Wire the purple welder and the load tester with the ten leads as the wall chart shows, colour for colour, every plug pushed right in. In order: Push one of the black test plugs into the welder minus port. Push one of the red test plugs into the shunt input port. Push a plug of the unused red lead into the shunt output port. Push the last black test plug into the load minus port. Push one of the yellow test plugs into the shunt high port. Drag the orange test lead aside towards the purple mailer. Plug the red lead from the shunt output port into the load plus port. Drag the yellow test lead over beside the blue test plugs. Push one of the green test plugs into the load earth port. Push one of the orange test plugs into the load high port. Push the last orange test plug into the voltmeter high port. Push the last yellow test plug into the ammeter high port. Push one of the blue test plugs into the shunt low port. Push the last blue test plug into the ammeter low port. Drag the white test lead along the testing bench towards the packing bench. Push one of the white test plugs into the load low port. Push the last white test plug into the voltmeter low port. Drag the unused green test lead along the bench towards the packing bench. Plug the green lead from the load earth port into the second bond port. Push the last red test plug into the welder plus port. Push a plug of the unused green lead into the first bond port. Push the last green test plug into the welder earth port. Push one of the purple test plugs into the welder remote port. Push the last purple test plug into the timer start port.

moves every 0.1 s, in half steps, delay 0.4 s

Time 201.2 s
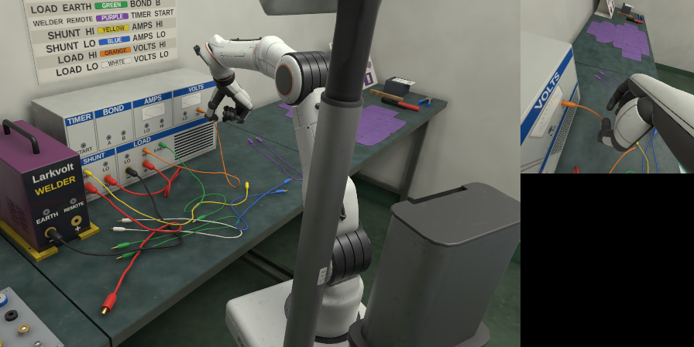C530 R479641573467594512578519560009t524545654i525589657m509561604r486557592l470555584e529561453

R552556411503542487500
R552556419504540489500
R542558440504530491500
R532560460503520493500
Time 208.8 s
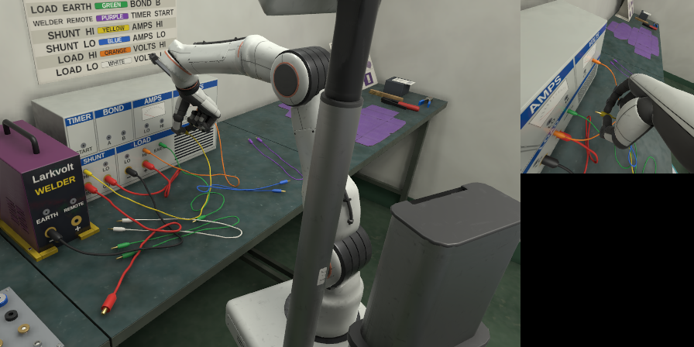C530 R453639546469595504563517575000t523553655i527577657m509565586r485562577l468561570e526557441

R476498522500504500500
R464502530500506498500
R460500533498506498500t503515493i502486492m500500501r500499500l501499501
R462500531498506498500t503517491i502484490
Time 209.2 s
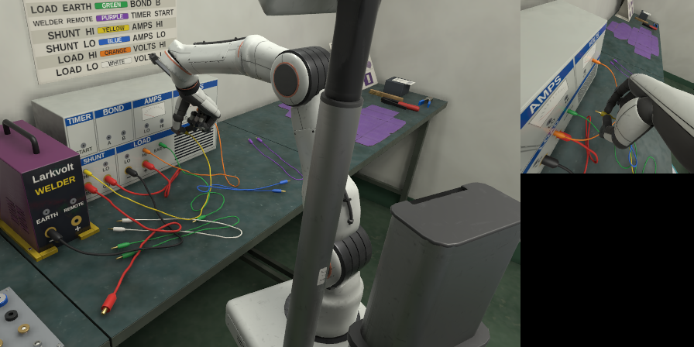C530 R453639546469595504563517575000t524553655i527578657m509564588r485562579l468560571e526557441

R471498529t504520489i502481488
R479498519500502500500t504522488i501479487
R488498513t505524486i503477485
R495498505i504478485
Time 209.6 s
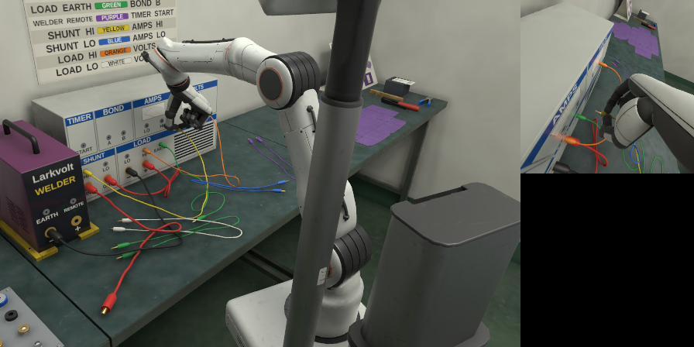C530 R446639552470595504566517573000t524553655i528577657m509564588r485562579l468560571e519562448

Rt505522488i504480487m500500499r500501499
Rt504517491i504484490m500501498r500501498l500501499
Rt503513494i502488493
Rt503512494m500500499
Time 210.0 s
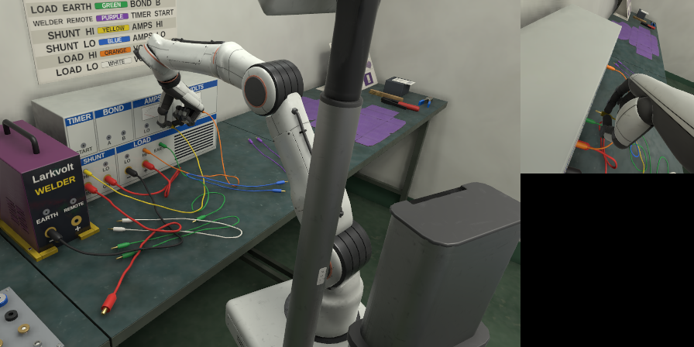C530 R440639556471596504568517571000t523553655i527577657m509564589r486561579l469559572e513568453

Rm500499501r499500500
hold
R504498499
hold
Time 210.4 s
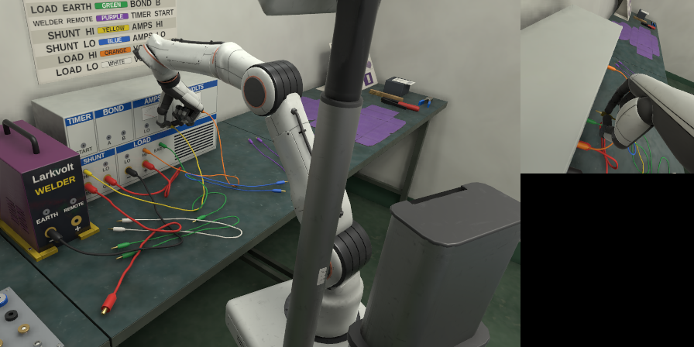C530 R440639557471596505568517571000t523553655i526577657m509565587r486562578l468560571e513568453

Rr500500501l501499501
hold
hold
hold
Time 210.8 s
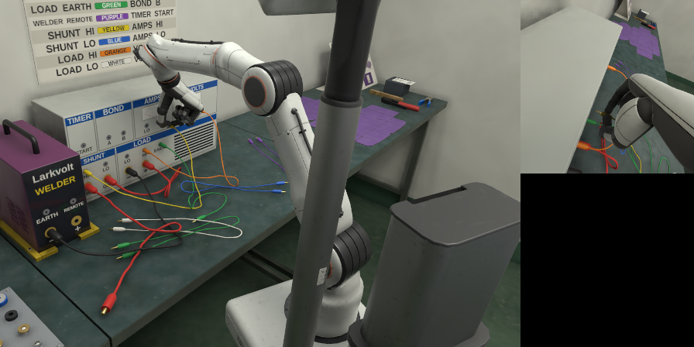C530 R440639557471596505568517571000t524553655i526577657m510564588r485562578l468560571e513568453

hold
R502496500
R498496502500498500500
R495494503502494500500
R493494504502494502500
R495494503
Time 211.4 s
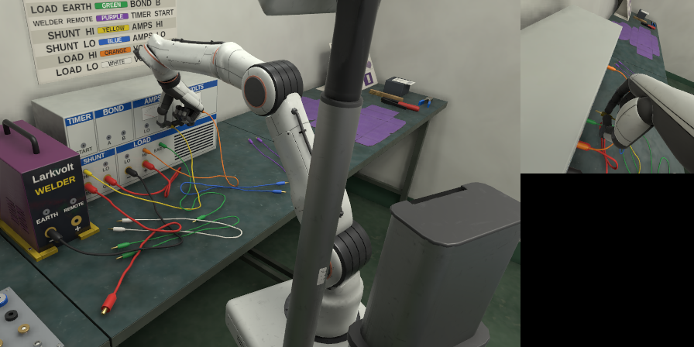C530 R440639557471596505568517571000t524553655i526577657m510564588r485561579l468559572e513568453

R495498505
R495500505
R495500505
hold
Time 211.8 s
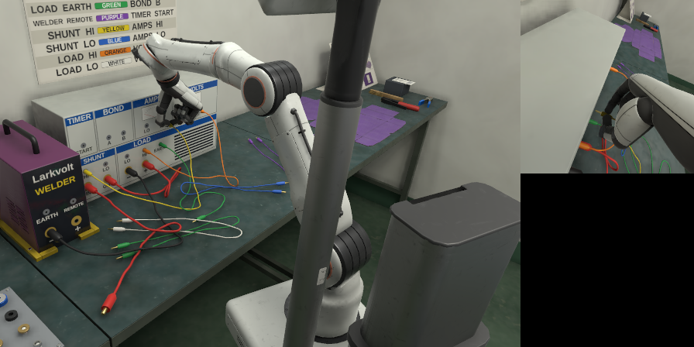C530 R439639557471596504566517574000t524553655i526577657m510564588r485561579l468559572e512568454

Rt503513494
hold
hold
hold
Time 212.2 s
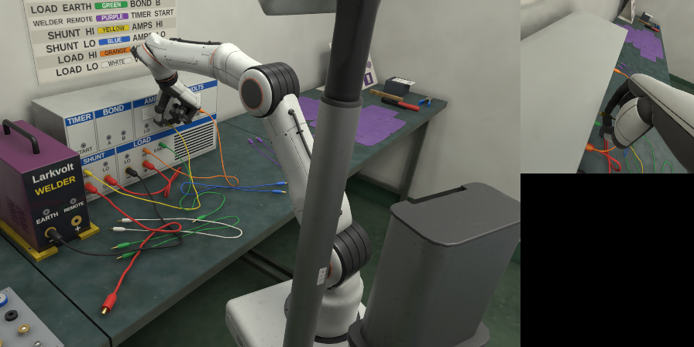C530 R437639559470595505566517574000t523553655i526577657m510564588r485561579l468559572e511569455

R502498500t502512494
R498498502500500502500
R497498503
R497498503503500503500t503514493i503487492
R495498503505502505500t503517491i503484490
R495498505503506503500t503515493i503486492
R493496506502508502500t503516492i500484490
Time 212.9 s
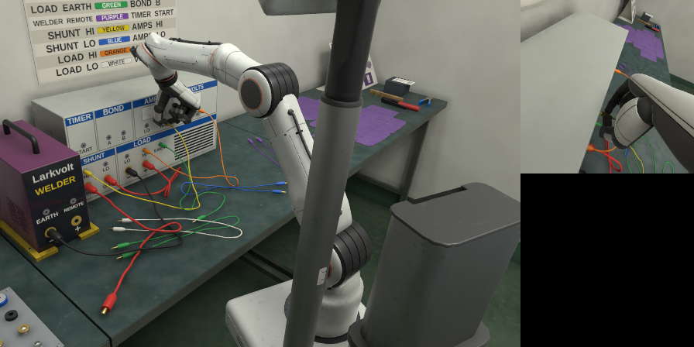C530 R437639559470595505565517574000t523553655i526577657m510564588r485561579l468559572e511570455

R491496504502508502500t505519490i498482488
R491496504500506500500t507521489i499479486
R489498506500506498500t508524487i497477484
R493500508500506498500t509525486i505476483
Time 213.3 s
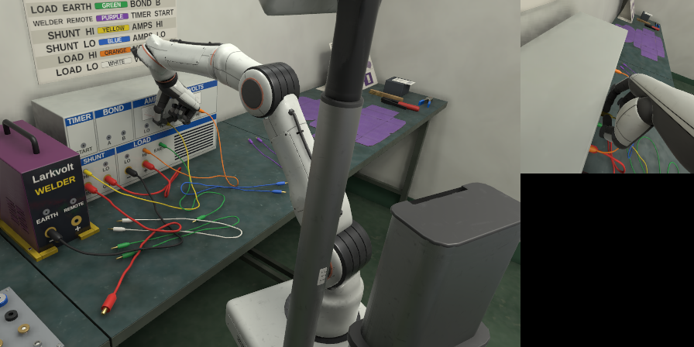C530 R436639560468594507567517572000t522553655i533578658m510564588r485561579l468559572e511570455

R493500508500506500500
R493500508500506500500
hold
hold
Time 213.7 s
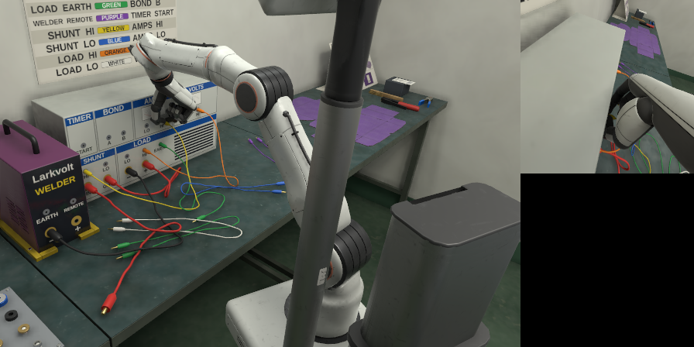C530 R434638561468594509571517568000t520554654i527578657m510564588r485561579l468559572e508572457

R498500502
hold
hold
hold
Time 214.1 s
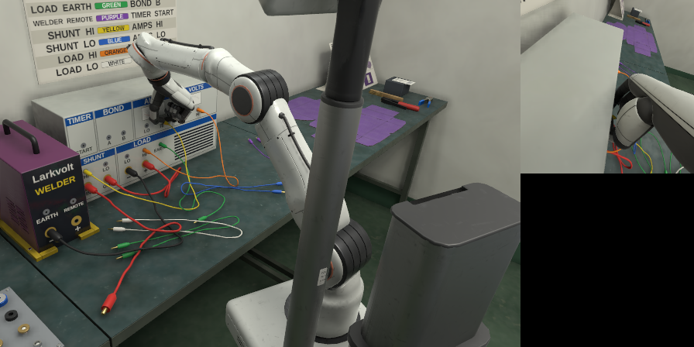C530 R433638562469594511574517566000t519554654i526578657m510564588r485561579l468559572e506574458

hold
Rt511525486
Rt510522488i504479486
R500500502500496500500t505509496i502491495
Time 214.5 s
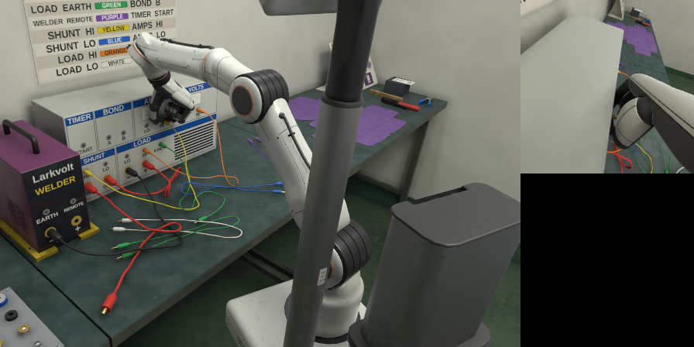C530 R433638562469594511573517566000t519554654i526578657m510564588r485561579l468559572e506574458

R502500502500490500500t500499500i499500500
R502498502500486502500i499501500
R504500499500488502500t499498500i499502500
R503500497502492502500t500498500i500503500
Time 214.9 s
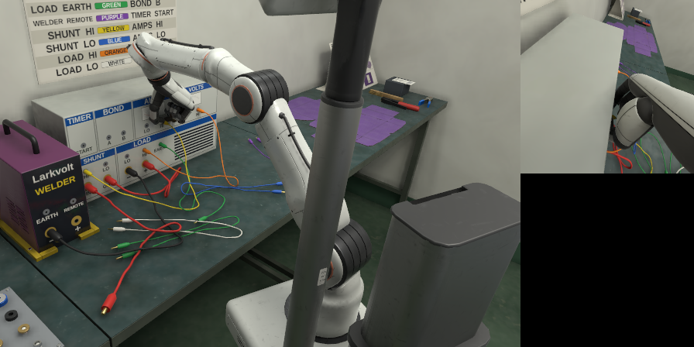C530 R433638562469594511573517566000t519554654i526578657m510564588r485561579l468559572e506574458

R503498497502494500500t501495500i500505500m500500501r500500501l500500501
R515480493t503490501i499511499m500499507r500499502l500499502
R530460487t504493500i498511499m500499508r500497508l501497508
R551460479498508502500t504497500i499505499m499499508r500498505l501498505
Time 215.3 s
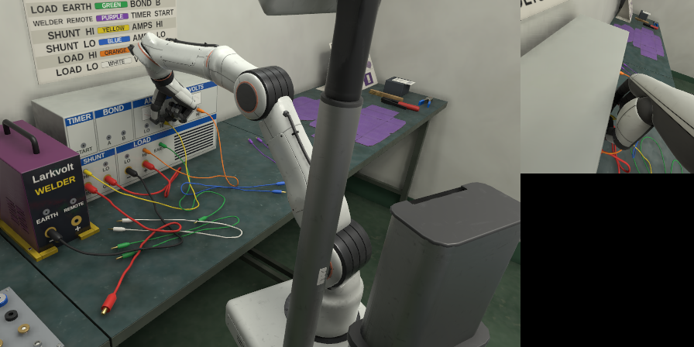C530 R433638562467594508567517572000t519552654i526579657m510564588r485561579l468559572e509572456

R568480473496516501500m499500508r500498509l502498507
R579506479493532497500t501502500i500498500m499499508r500499507l501499506
R585524488493548495500t501501500m500500503r500499507
R587538494493560495500i500498500m500500503r500500503
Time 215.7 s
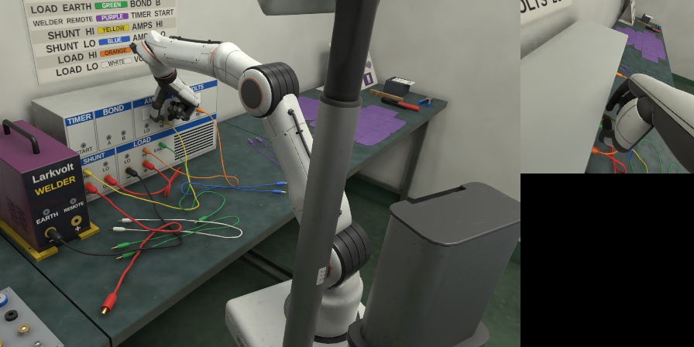C530 R436635560467594508565516574011t522544655i525589656m510563594r485560582l468558575e512568454

R587540494494564493500m500500503r500500502l501500501
R585540494496564491500m500500503
R582538491498564490500
R583540488496564491500
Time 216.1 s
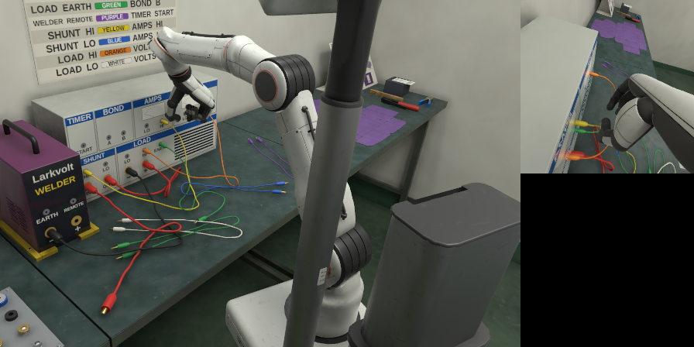C530 R452635556469594512580519556010t524545654i525590656m509562603r486558592l469555583e518564450

R583544486496562491500
R585546486494564491500
R587544487494564491500
R590542491494564491500
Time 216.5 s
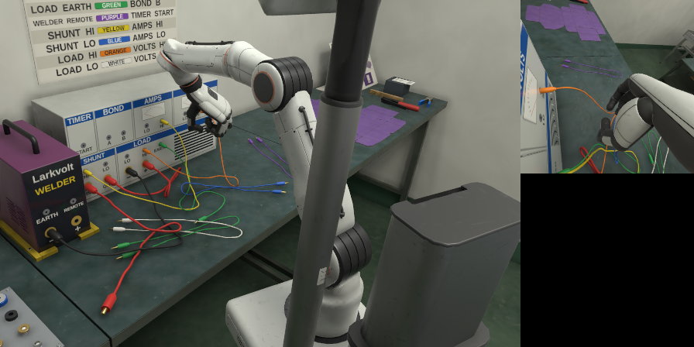C530 R471643555482596522598516512009t524545654i525589656m509562605r486558594l470555584e517566454

R591538493496564493500
R589536495498564492500
R587534494498564490500
R582534493497562488500
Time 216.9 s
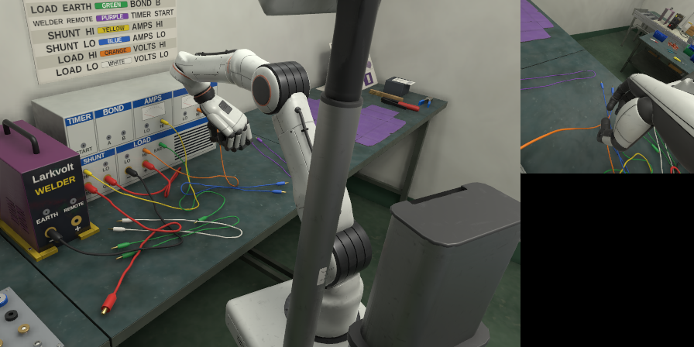C530 R489652553498597524594510466009t524545654i525589656m509562605r486558594l470555584e517570461

R578538491499560488500
R566544492500550490500
R554548494498538492500
R534542497499520496500
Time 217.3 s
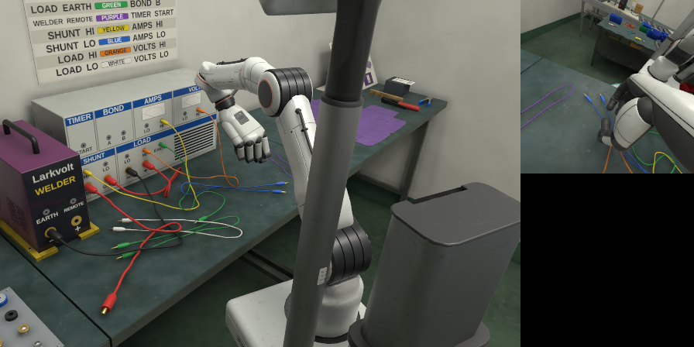C530 R509660551514597520568505427009t524545654i525589656m509562605r486558594l470555584e521575470

R518536498500508498500
R506520499
hold
R500498498
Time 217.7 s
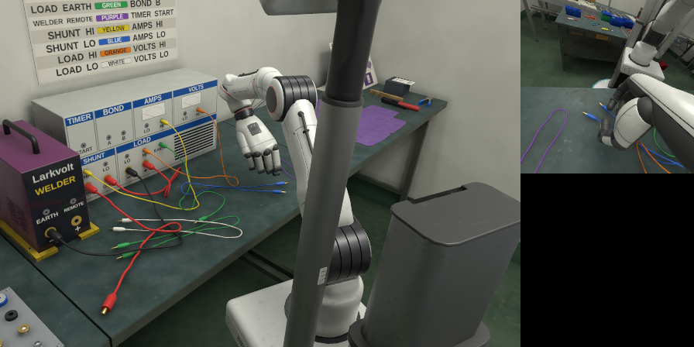C530 R524670550528595512536501407009t524545654i525589656m509562605r486558594l470555584e526582479

hold
hold
hold
hold
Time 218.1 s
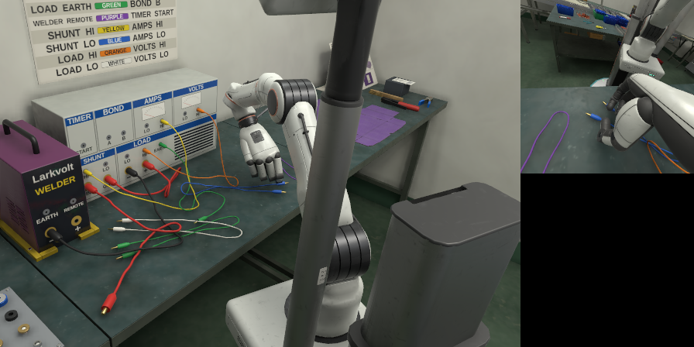C530 R526675549529595510532500405009t524545654i525589656m509562605r486558594l470555584e526584481

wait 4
R511510502
R522520506500502500500
R526526509
R524524507500502500500
R515522503
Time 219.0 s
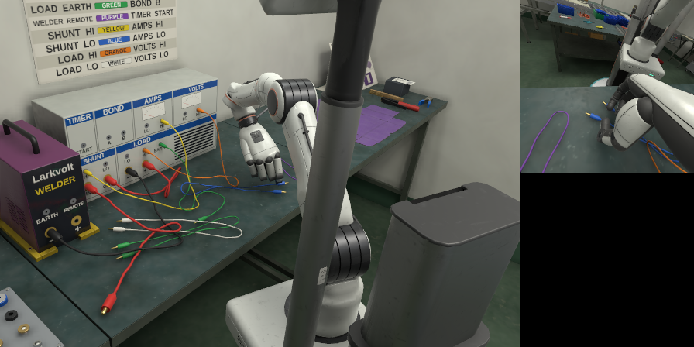C530 R526675549529595510533500405009t524545654i525589656m509562605r486558594l470555584e526584481

R504520501
R500514500
R502508498
R502504498
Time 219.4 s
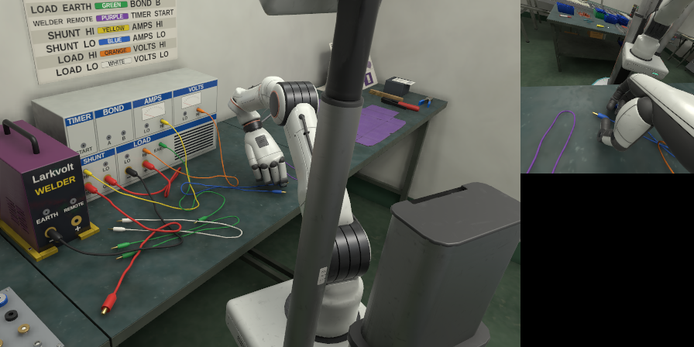C530 R531680551530595509531500405009t524545654i525589656m509562605r486558594l470555584e528586483

hold
hold
Rt500506498i501494498m500500498r500500498l500500499
Rt502515494i503486494m500500496r500500496l501501496
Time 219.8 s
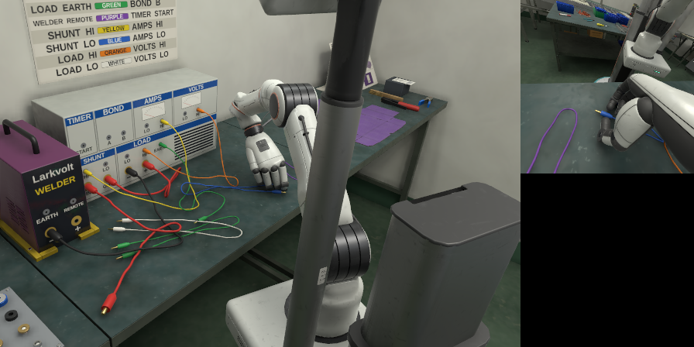C530 R531683552530595510531500405009t525545654i525588656m509562605r486558594l470555584e528587484

Rt502523490i504478489m500500495r500500496
Rt503521491i504481490m500500495r500500496l501501496
Rt502515494i503486494m500500496r500500496l501501496
Rt501511496i502490496m500500496r500501496
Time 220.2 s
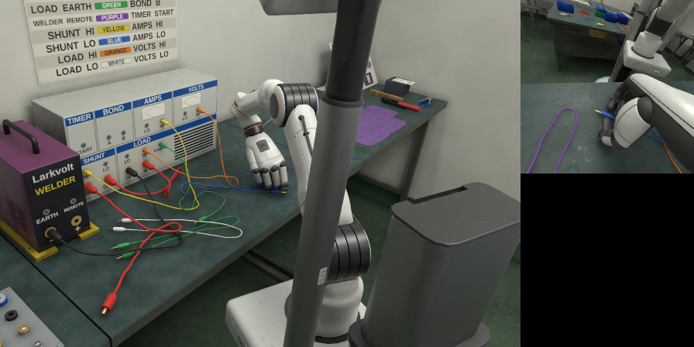C530 R531683552530595510531500405007t525546654i525588656m509562605r486558594l470555584e528587484

Rt500506497i501493497m500500496r500501496l500501497
Rt500509495i501491495m500500496r500501496l500501497
Rt501511494i502489494m500500496r500501496l500501497
Rt502514493i503487493m500500496r500501496l500501497
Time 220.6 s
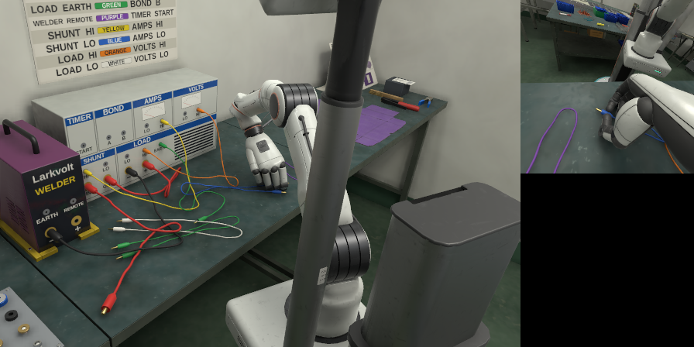C530 R531684551530595510531500405000t526554652i526580653m509562598r486558588l470557579e528587484

Rt502516491i503484491m500501497r500501497l500501497
Rt502519490i503482490m500501497r499501497l500501498
Rt502522489i503479489m500502498r499502498
hold
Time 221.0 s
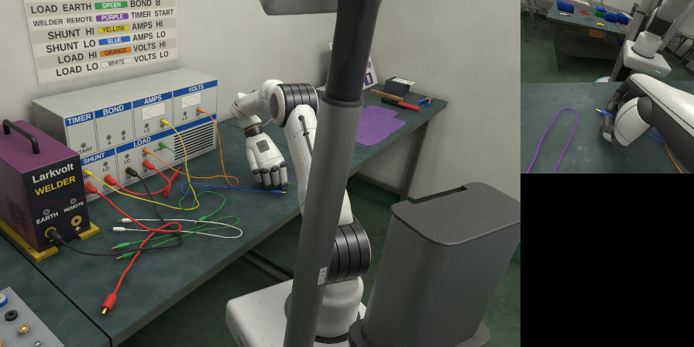C530 R532684551530595510531500405000t525554652i526580654m509562593r486559583l470558575e528587484

hold
hold
hold
hold
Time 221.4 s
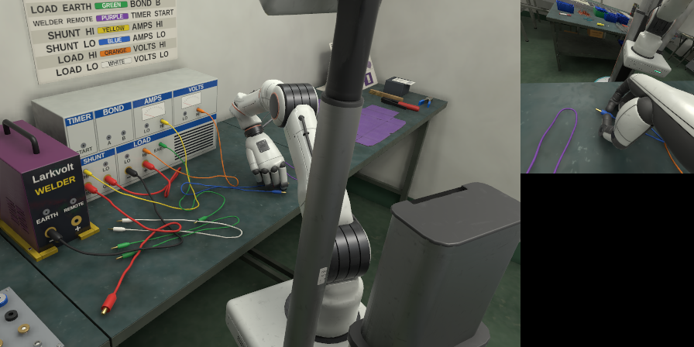C530 R531684551530595510531500405000t525554652i526580654m509563589r486560580l469559572e528587484

hold
R490478500502492502500
R474450502502480502500
R453422500503466503500
R440410499503456503500
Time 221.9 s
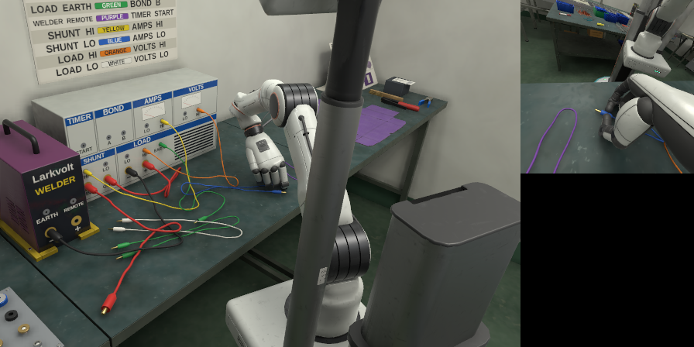C530 R531683551529595510531500405000t526554653i527579655m509564589r485561579l469559572e528587484

R429404495504450501500
R424408488502446502500
R420414482502444502500
R417420477502444500500
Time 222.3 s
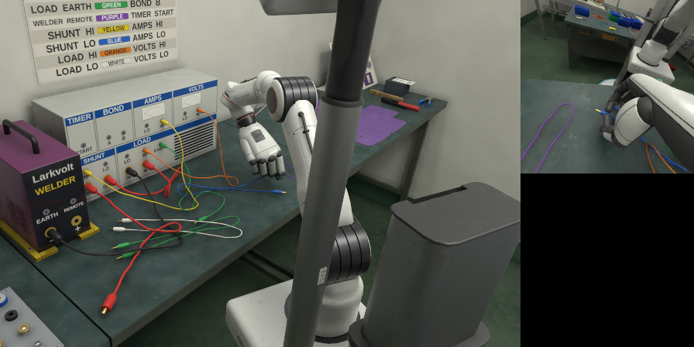C530 R524672552525596516549503413000t525554654i527579655m509564589r485561579l469559572e526582479

R414428470502444500500
R412436464502442500500
R413448455502442500500
R407458448502442502500
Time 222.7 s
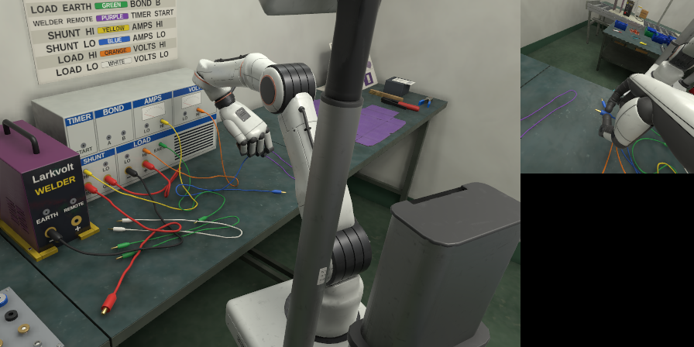C530 R506652550514595527580505440000t525554654i527579655m509564589r485561579l469559572e521571465

R406472443503444503500
R403484439501446506500
R406502436500450510500
R406518434499454513500
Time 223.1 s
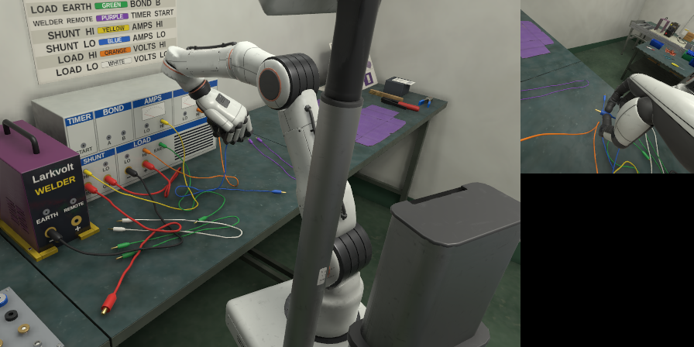C530 R486640542502595531598505480000t525554654i527579655m509564589r485561579l469559572e520563450

R411534439497458513500
R412544441492460512500
R414536441494456510500
R408524436497450507500
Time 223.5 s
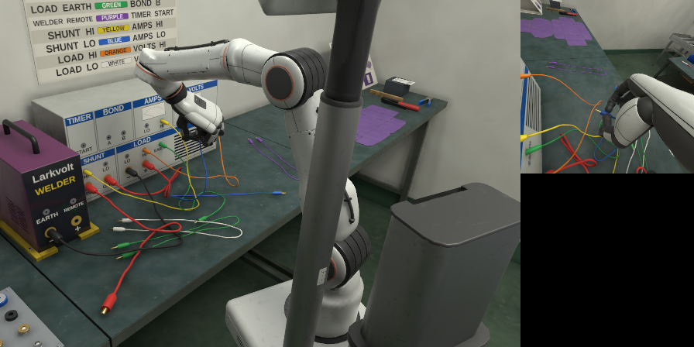C530 R464638529485594529598509520000t525554654i527579655m509564589r485561579l469559572e522558438

R408518434499448506500
R411522437501450506500
R423534455501460506500
R441544474501474506500
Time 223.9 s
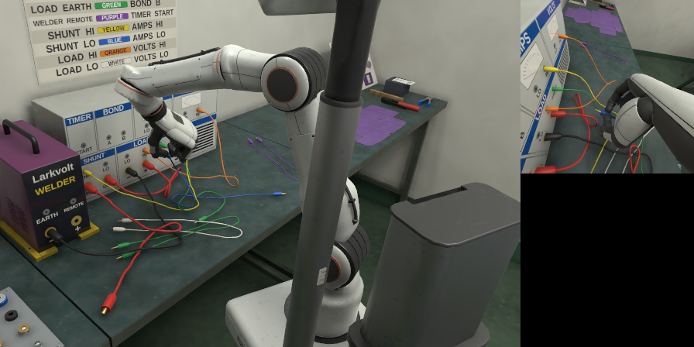C530 R443647515472594519585515550000t525554654i527579655m509564589r485561579l469559572e522557433

R462544496501486504500t503522487i503479487
R481534506
R493518508
hold
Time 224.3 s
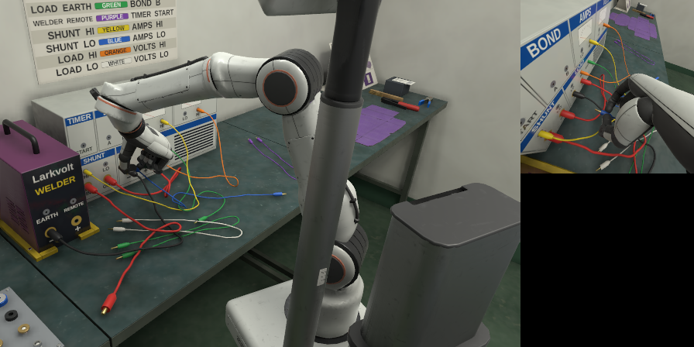C530 R424653503466593509564516575000t525554654i527579655m509564589r485561579l469559572e519557429

R504498501498500502500t503519489i503483489m500500499r500501499
R504498501t502514492i502487492m500501498r500502498l500501498
Rt502510495i502491495r500502497
Rt502509495i502492496r500501499l500500499
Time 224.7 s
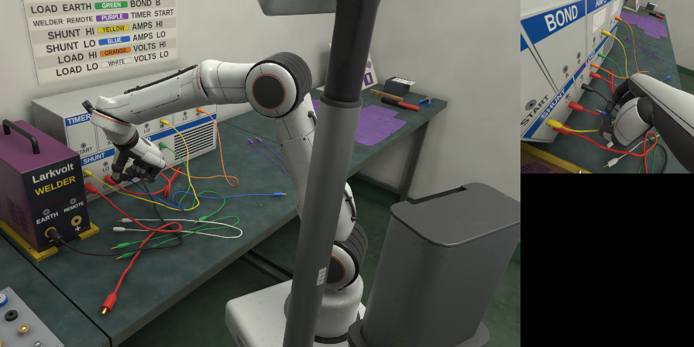C530 R420659503464593508561516578000t525554654i527579655m509564589r485561579l469559572e515559431

Ri501492496m500500501l501499501
hold
hold
Rr500499501
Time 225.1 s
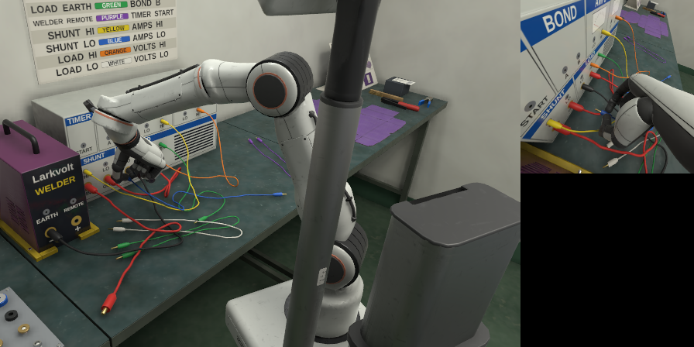C530 R420659503464593507560517578000t526554654i527579655m509565587r486562577l468560570e515559431

hold
hold
R504498501
hold
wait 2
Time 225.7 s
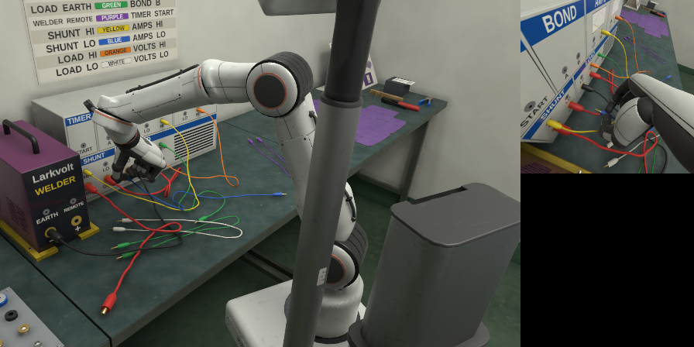C530 R420659503464593507561517578000t526554654i526579655m509565588r486561579l469559571e515559431

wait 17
R488498511
R474498522500498500500
R464498530500496500500
R460498533500494502500t501512494i502489495m500499501
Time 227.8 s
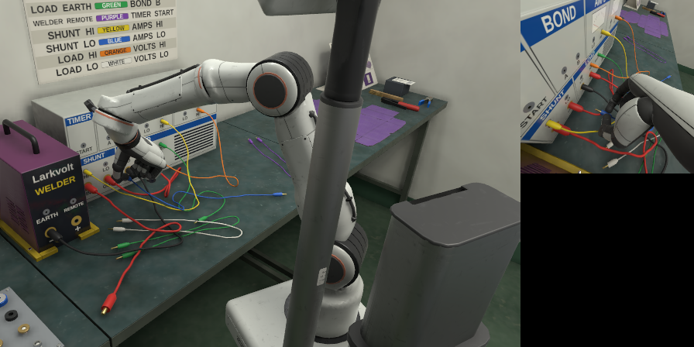C530 R420659504464593507561517578000t526554654i526579655m509565588r486561579l469559572e515559431

R462498533502494502500i502490495
R471498527i502489494
R479496519t501514492i502487492
R488496513t501517491i503485491
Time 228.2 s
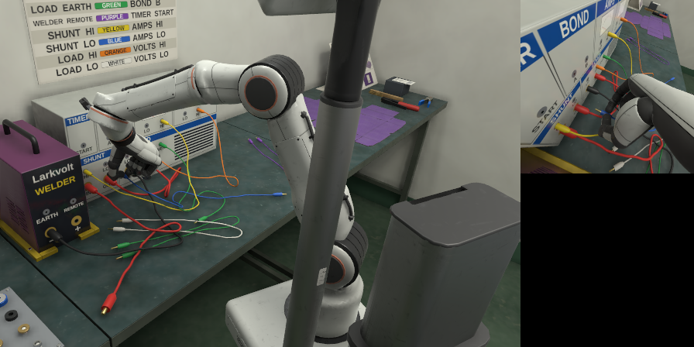C530 R415659508464593507560517578000t526554654i526579655m509565588r486561579l469559572e511561434

Rt501513493i502488494m500501499r499501499
Rt501509495i502492496
R502496500
hold
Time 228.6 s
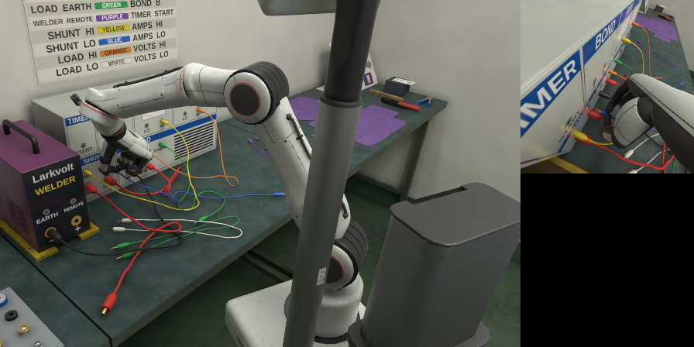C530 R407659514464593506558517580000t525554654i526579655m509564589r486561579l469559572e505566437

hold
hold
hold
hold
